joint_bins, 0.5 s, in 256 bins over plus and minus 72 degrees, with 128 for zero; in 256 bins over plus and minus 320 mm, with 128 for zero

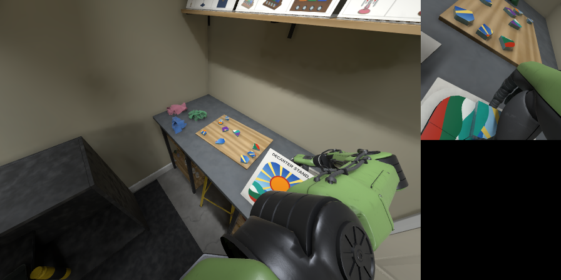R joints -53 71 42 46 72, 143 -700 42, -1 -1 -100, 100 -5 -1, 29, tips 14 18 124, 15 78 125, 6 45 63, -10 43 55. Torso joints 785. Base. Head -40 45. Camera 112 -55 725, 54 -45 -71, -64 -77 0

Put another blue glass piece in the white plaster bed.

128 128 128 128 128 100 128 126 128 128 129 128 128 128 128 128 128 128 128 128 128 128 128 128
